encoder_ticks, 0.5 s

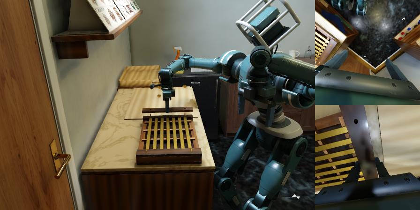R joints 78 74 -78 114 87 -92 -110, 398 -344 95, 0 0 -100, -50 -87 0, 43. L joints 122 57 -94 102 -68 108 -132, 410 281 300, -1 0 -100, 0 100 0, 110. Torso joints 377. Base. Camera 1077 848 708, -42 -82 -39, -88 48 -4
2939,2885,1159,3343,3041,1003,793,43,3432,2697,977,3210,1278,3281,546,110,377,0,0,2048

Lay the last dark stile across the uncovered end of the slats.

2932,2889,1150,3346,3032,1018,794,33,3432,2698,977,3210,1277,3281,546,110,377,0,0,2048
